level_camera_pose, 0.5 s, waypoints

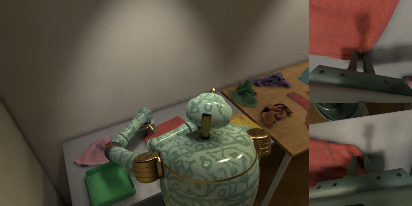R -39 1136 762, 4 100 -7, -87 0 -50, 18. L -125 1136 1043, -9 98 15, -87 -1 -49, 16. Base. Camera 1152, -4 64 77, 100 6 0
R490784440504600493413500450018 L469784511491598515413499451016 B500500500

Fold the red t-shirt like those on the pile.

R492785441504600492413500451004 L470785512491598515413500451008
